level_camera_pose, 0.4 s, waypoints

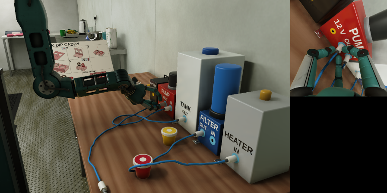R 54 395 987, 81 50 30, 54 -44 -71, 22, tips 0 -19 152, 16 9 152, -17 10 152. Base. Camera 450, 0 35 94, 100 0 0
R513599497581550530554456429022t500500500i500500500m500500500 B500500500

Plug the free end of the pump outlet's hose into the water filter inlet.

R512598496581550530554456429022m500499500
